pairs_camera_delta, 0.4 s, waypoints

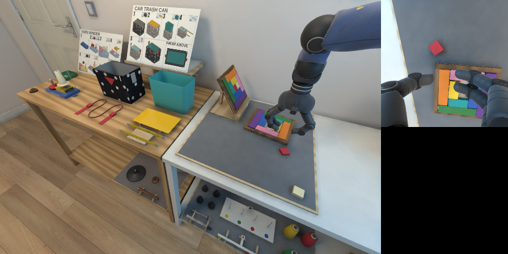R 384 12 677, 7 77 64, -82 -32 47, 41, tips 0 -32 159, 15 31 161, -15 31 161. Base. Camera 529, 0 -75 -66

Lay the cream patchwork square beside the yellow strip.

position x=-19 y=+98 z=-112 rotation rx=+0.6 ry=-1.5 rz=+1.6 grip=+1 thumb thumb_x=+0 thumb_y=+0 thumb_z=-1 index index_x=+0 index_y=+0 index_z=+0 middle middle_x=+0 middle_y=+0 middle_z=+0 | base forward=+0 left=+0 turn_left=+0.0
